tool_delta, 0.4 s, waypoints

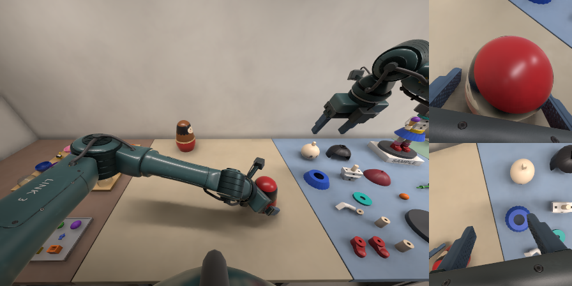R 362 230 390, 1 94 35, 100 0 -1, 75. L 160 431 287, 59 73 34, 51 -1 -86, 110. Base. Head 0 36. Camera 1254, 0 59 81, 100 0 0

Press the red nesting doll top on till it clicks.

R500500500 L500500500499500501475 B500500500
